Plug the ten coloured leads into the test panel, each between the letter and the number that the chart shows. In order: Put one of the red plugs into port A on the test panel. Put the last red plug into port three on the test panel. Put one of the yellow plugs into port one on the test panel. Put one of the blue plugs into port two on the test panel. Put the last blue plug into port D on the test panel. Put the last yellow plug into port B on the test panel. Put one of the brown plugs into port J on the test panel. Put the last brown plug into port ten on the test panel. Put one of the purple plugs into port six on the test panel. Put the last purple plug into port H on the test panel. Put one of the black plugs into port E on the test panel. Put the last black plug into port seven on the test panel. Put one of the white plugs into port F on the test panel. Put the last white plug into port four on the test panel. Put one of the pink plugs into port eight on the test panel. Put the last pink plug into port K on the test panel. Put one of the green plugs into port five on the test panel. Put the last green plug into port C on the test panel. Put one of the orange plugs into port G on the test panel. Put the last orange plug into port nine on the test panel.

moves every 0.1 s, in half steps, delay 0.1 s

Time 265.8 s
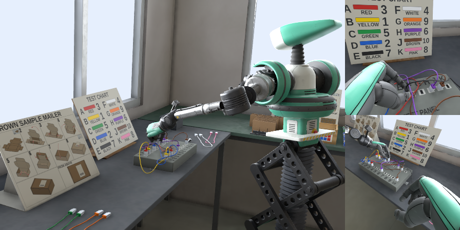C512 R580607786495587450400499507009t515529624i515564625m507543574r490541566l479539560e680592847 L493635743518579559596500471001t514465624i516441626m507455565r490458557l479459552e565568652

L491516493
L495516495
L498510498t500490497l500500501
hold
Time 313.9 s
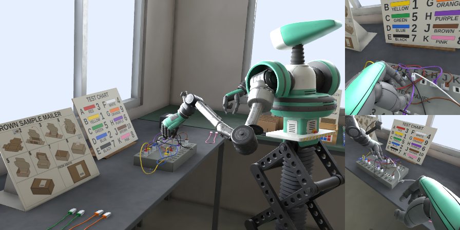C512 R583607793495587450400499507009t515529624i515564625m507543574r490541566l479539560e685590848 L505631743502593537596488525009t515470624i515436625m507457574r490460566l479461559e579609667

L458492531476560513500
L462502528478552513500
L469512522483542510500e460464499
L482524514491526507500e480478500
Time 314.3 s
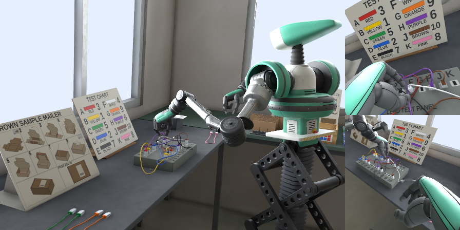C512 R583607793495587450400499507009t515529624i515564625m507543574r490541566l479539560e685591848 L497630748505598519599497487009t515470624i515436625m507457574r490460566l479461559e567600667

L493532505
L500528502500502502500
hold
hold
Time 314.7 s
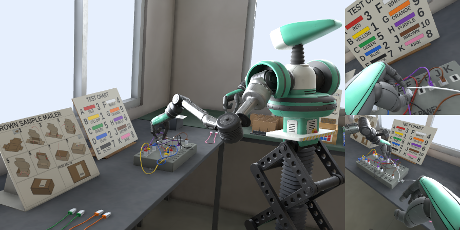C512 R583607793495587450400499507009t515529624i515564625m507543574r490541566l479539560e685590848 L495635749505599514597499476009t515470624i515436625m507457574r490460566l479461559e565598667

hold
L500500500496500501500
L498502500494500501500
L498502502492500503500
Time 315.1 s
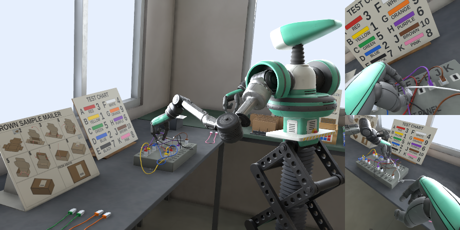C512 R583607793495586450400499507009t515529624i515564625m507543574r490541566l479539560e685590848 L495636749504599513597499476009t515470624i515436625m507457574r490460566l479461559e564598667

L498502502492500503500
hold
hold
hold
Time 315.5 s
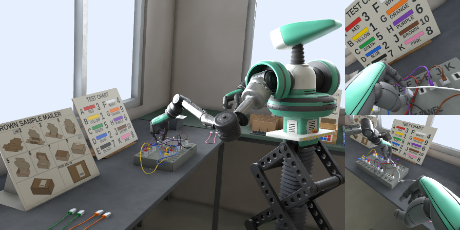C512 R583607793495587450400499507009t515529624i515564625m507543574r490541566l479539560e685590848 L494636749502600508597500476009t515470624i515436625m507457574r490460566l479461559e562597668

L500502500t500497500i500502500
L502502500t500495500i500504500
hold
L502500500t500496500i500504500
Lt500496500i500504500
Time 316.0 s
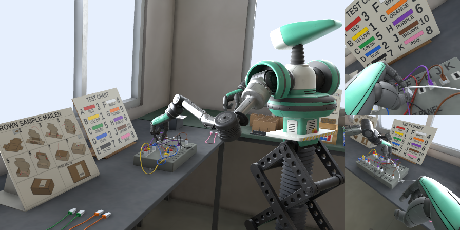C512 R583607793495587450400499507009t515529624i515564625m507543574r490541566l479539560e685590848 L494637750502600508597500476003t515466624i516440625m507457574r490460566l479461559e562597668

Lt500496500i500504500
L502504500t500496500i501505500
L502508500t500496500i501505500
L502510498t500496500i501505500
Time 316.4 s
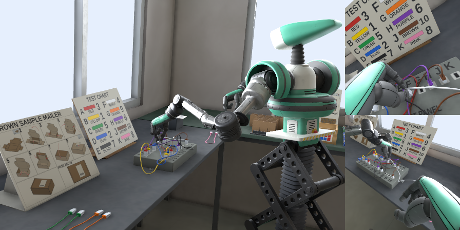C512 R583607793495587450400499507009t515529624i515564625m507543574r490541566l479539560e685590848 L495637750502600508597500476000t515461624i516444626m507457574r490460566l479461559e563597668

L502512498t500495500i501505499
L502518498t500493500i501506499
L500522500i500501500
Lt500491497i501508498r500500499
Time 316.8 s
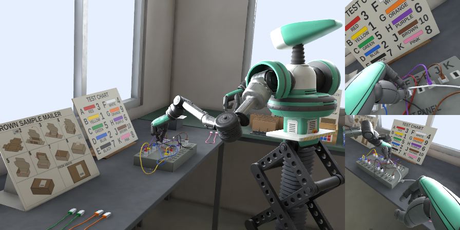C512 R583607793495586450400499507009t515529624i515564625m507543574r490541566l479539560e685590848 L495638750502600509597500476000t515460626i517447626m507457574r490460566l479461559e563597668

L500518498t501481493i503517493m500500497r500500497l501500498
Lt502475490i504523490
Lt502475491i504520491m500500497r500500497l501500497
L500516498t502476491i504518492m500500498
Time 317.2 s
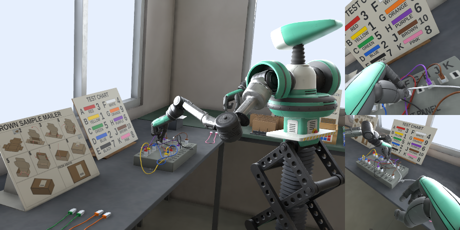C512 R583607793495586450400498507009t515529624i515564625m507543574r490541566l479539560e685590848 L495638750502600509597501476000t515459626i517451625m507457571r490460563l479461557e563598668

L502508500t501484494i502511495m500500499l500500499
L502500502t501500498i500496500m500500502r500500502l500500502
L502498502t500510499i498486501m499500504l500500503
Lt500512499i498486500
Lt501512499i498486500r499500502
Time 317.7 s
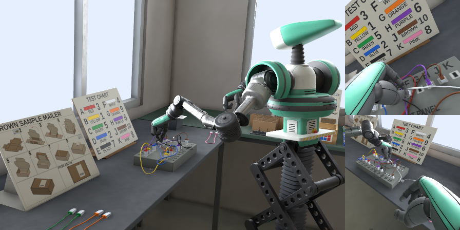C512 R583607793495587450400499507009t515529624i515564625m507543574r490541566l479539560e685590848 L495638750502600508597500476000t514462625i517447625m507457572r491460564l479461558e563597668

L500496500t500506500i499495500m500500501
L500478500t501501500i500499500r500500501
L500456498t500499500
L500430496
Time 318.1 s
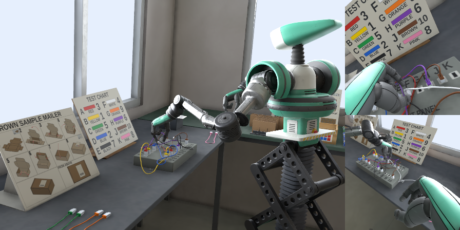C512 R583607793495587450400499507009t515529624i515564625m507543574r490541566l479539560e685590848 L495636750503600508597500476011t515472624i515435625m506456574r490460566l479461559e562597668

L500418496t500499500
L500426498
L502446498e482480502
L500472500498500500500
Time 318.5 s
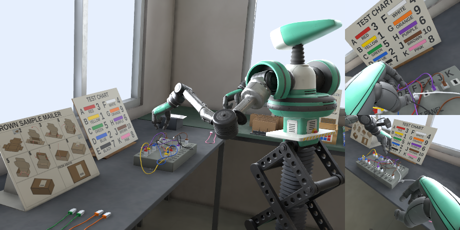C512 R583607793495586450400499507009t515529624i515564625m507543574r490541566l479539560e685590848 L495622750502600509597500476010t515470624i515436625m506456574r490460566l479461559e560594668

L500490500
hold
hold
B500501501
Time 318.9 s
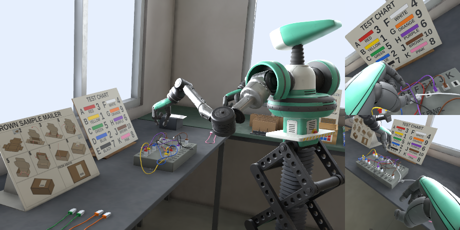C512 R583607793495587450400499507009t515529624i515564625m507543574r490541566l479539560e685591848 L495618750502600508597500476009t515470624i515436625m506456574r490460566l479461559e558592668

B498505509
B495514525
B490523542
B487531557
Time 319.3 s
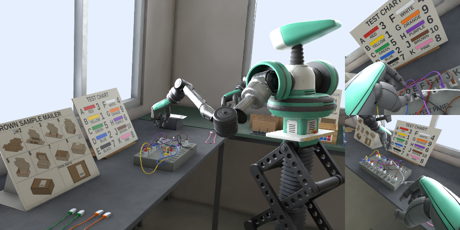C512 R579607787497586449400498502009t515529624i515564625m507543574r490541566l479539560e681591847 L494618740502600507598500480009t515470624i515436625m506456574r490460566l479461559e559592663

B484536566
B484539570
B484537568
B486532561
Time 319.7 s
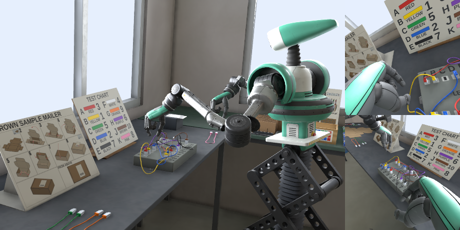C512 R564607757507587450401499484009t515529624i515564625m507543574r490541566l479539560e655591836 L489618695501600508600499499009t515470624i515436625m506456574r490460566l479461559e567592634

B489525547
B493517530
hold
hold
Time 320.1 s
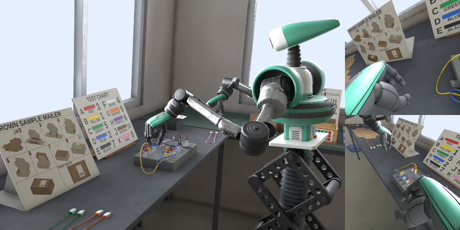C512 R559607737513587452404499472009t515529624i515564625m507543574r490541566l479539560e636591825 L491618666500600509599499510009t515470624i515436625m506456574r490460566l479461559e578592613

hold
hold
hold
R492504513508502503500 L494492499506508499500
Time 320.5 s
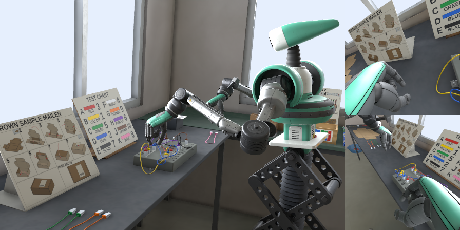C512 R559607738513586451404499472009t515529624i515564625m507543574r490541566l479539560e636591825 L491618667500600508599500510009t515470624i515436625m506456574r490460566l479461559e578592612

R481510538518504504500 L489482505512516498500
R467520568529506508500 L482472512521526497500
R457530589541508511500 L476468513527536495500
R446540606549510514500 L470470514533544494500
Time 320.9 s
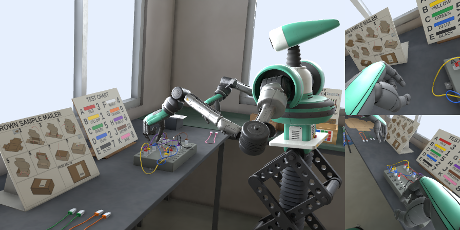C512 R554611748508593464403498475009t515529624i515564625m507543574r490541566l479539560e636589826 L488614669503598518600497497009t515470624i515436625m506456574r490460566l479461559e577593612

R442542612553512515500 L468474514537548495500
R442546614553512513500 L470480512537546495500
R441546616555512513500 L474486511533538496500
R439548615555512511500e482488498 L483492508523528497500
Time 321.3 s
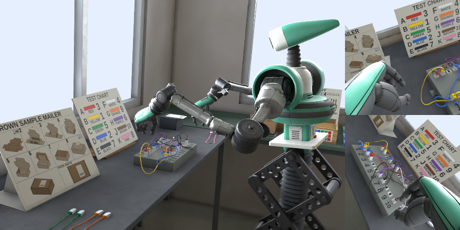C512 R543619769498600494402497481009t515529624i515564625m507543574r490541566l479539560e635585827 L483610672514592537595498468009t515470624i515436625m506456574r490460566l479461559e572592615

R439548615555512511500 L489494505516520498500
R439548615555510509500
R439548615557510509500
R439550615558512507500 L500500500
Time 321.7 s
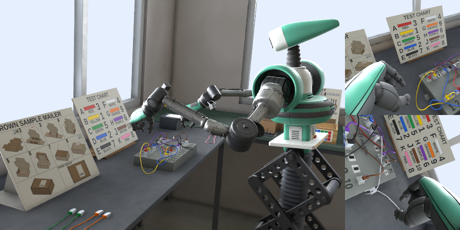C512 R528630797491593537401496488009t515529624i515564625m507543574r490541566l479539560e631584826 L481609674522586545589501454009t515470624i515436625m506456574r490460566l479461559e568592618

R442552612556512507500e459508471 L500500500500500500500
R447550598548508506500
R458546577538506505500
R476548543524504503500
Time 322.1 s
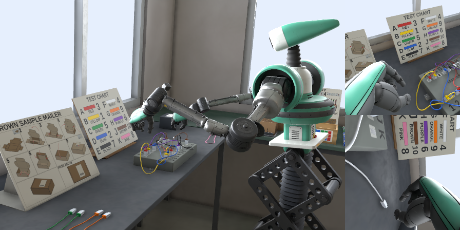C512 R516639819492574567400495494009t515529624i515564625m507543574r490541566l479539560e623586820 L481609674522586545589501454009t515470624i515436625m506456574r490460566l479461559e568592618

R490546517
R498530502
R500510498
hold
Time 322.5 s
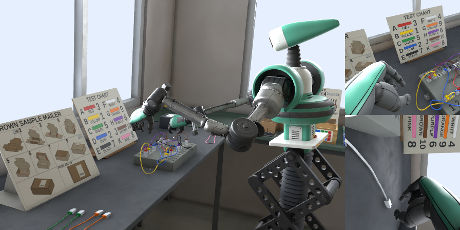C512 R514646824492568572400494495009t515529624i515564625m507543574r490541566l479539560e620589816 L481609674522586545589501454009t515470624i515436625m506456574r490460566l479461559e568592618

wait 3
R500500500
R498500500 L500500498
hold
hold
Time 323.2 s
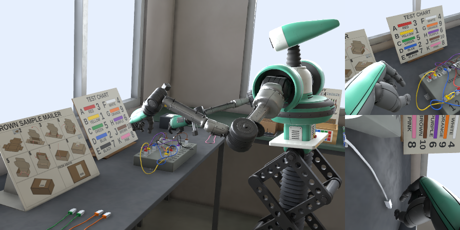C512 R514646823492569572400494495009t515529624i515564625m507543574r490541566l479539560e620589816 L481609674522586545589501454009t515470624i515436625m506456574r490460566l479461559e568592618

hold
R500520500
R498536500
R504536499
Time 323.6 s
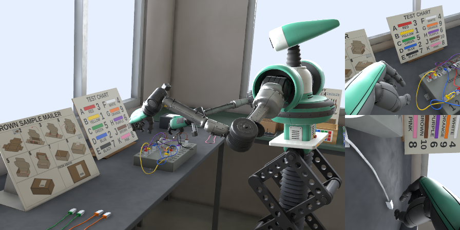C512 R514649823492569572400494495009t515529624i515564625m507543574r490541566l479539560e620590815 L481609674522586545589501454009t515470624i515436625m506456574r490460566l479461559e568592618

R508518497
R518504498
R520494498
R524492499
